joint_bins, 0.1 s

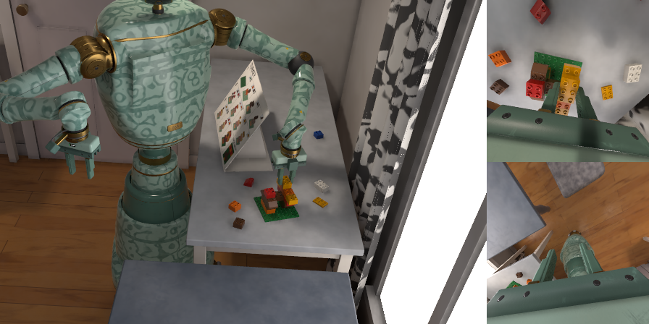R joints -9 77 22 133 133 -131 -41, 301 -400 310, 0 0 -100, -81 -59 0, 45. L joints 72 46 -95 92 96 -83 53, 459 258 102, -1 0 -100, 36 93 0, 31. Torso joints 376. Base. Camera 1481 -813 1265, -61 52 -60, 61 79 7

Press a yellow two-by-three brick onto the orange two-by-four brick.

126 127 131 129 129 126 129 105 130 129 128 131 129 126 130 0 128 128 128 128
